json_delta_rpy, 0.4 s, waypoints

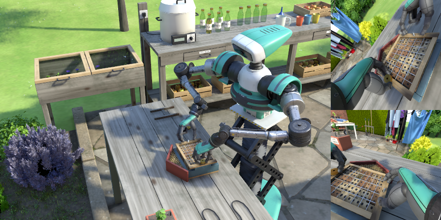R 424 -91 97, 21 46 -86, 95 -30 8, 52, tips 15 13 124, 24 80 125, 6 80 125, -10 40 66, -21 39 60. L 483 102 101, 0 1 -100, -67 75 0, 20, tips 16 -28 124, 24 -63 126, 6 -63 125, -10 -41 58, -21 -40 53. Base. Camera 1414 1174 1263, -48 -71 -52, -82 57 -4

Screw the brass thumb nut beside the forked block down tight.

{"right": {"position": {"x": 0.4, "y": 0.0, "z": -6.3}, "rotation": {"roll": -0.5, "pitch": -0.3, "yaw": -0.2}, "grip": 0.56, "thumb": {"thumb_x": -5.9, "thumb_y": -1.8, "thumb_z": 0.0}, "index": {"index_x": 0.0, "index_y": -0.3, "index_z": 0.5}, "middle": {"middle_x": -0.1, "middle_y": 0.1, "middle_z": 0.8}, "ring": {"ring_x": -0.1, "ring_y": 0.7, "ring_z": -0.4}, "little": {"little_x": 0.3, "little_y": 0.0, "little_z": 0.6}}, "left": {"position": {"x": 3.2, "y": 0.6, "z": -0.3}, "rotation": {"roll": 0.0, "pitch": -0.4, "yaw": -42.5}, "grip": 0.06, "thumb": {"thumb_x": -0.6, "thumb_y": -11.8, "thumb_z": -3.0}, "index": {"index_x": -1.2, "index_y": 7.0, "index_z": -2.0}, "middle": {"middle_x": -0.3, "middle_y": 5.6, "middle_z": -2.0}, "ring": {"ring_x": -1.0, "ring_y": -1.2, "ring_z": -2.4}, "little": {"little_x": -0.1, "little_y": -1.2, "little_z": -2.5}}, "base": {"forward": 0.0, "left": 0.2, "turn_left": 0.0}}
